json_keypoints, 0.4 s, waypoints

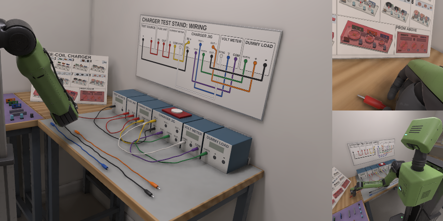R 542 -376 5, 25 11 -96, 53 -85 4, 6, tips 17 32 106, 18 63 108, 6 43 74, -10 40 66. Base. Camera -990 -116 536, 82 -49 -31, -48 -87 11
{"arm": {"points": [511.2, -390.1, 120.2, 534.9, -365.4, 4.4, 548.7, -387.4, 5.5], "thumb": [17.3, 32.0, 106.1], "index": [18.2, 62.5, 107.6], "middle": [6.0, 43.3, 73.9], "ring": [-9.6, 39.8, 66.4]}, "base": [0.0, 0.0, 0.000]}

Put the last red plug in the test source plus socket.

{"arm": {"points": [512.8, -389.6, 109.1, 536.5, -363.7, -6.3, 550.5, -385.7, -5.4], "thumb": [17.2, 31.9, 106.1], "index": [18.1, 62.3, 107.5], "middle": [6.0, 43.3, 74.0], "ring": [-9.5, 39.8, 66.5]}}
